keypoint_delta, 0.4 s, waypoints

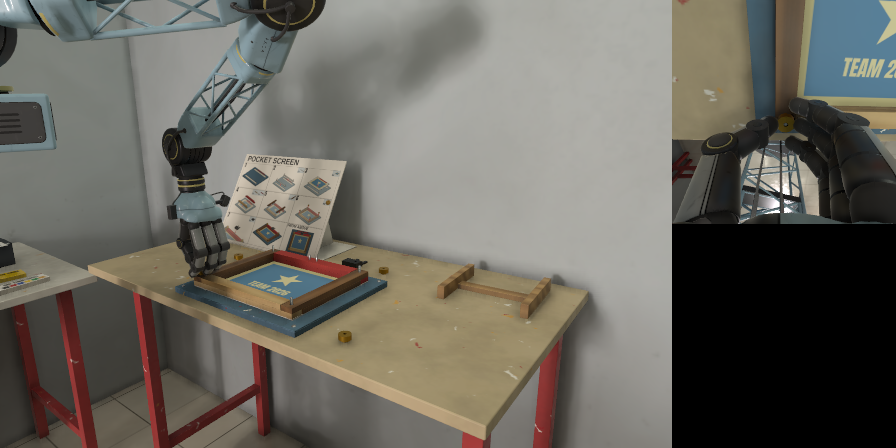R -327 366 1083, 2 100 -2, 77 -3 -64, 19, tips 0 -20 175, 30 15 176, 0 23 179, -30 13 176. Camera 433, -1 25 97, 100 2 0

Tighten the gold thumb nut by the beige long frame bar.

R504501501523499497468500498t500508497i500500500m500489497r500500500
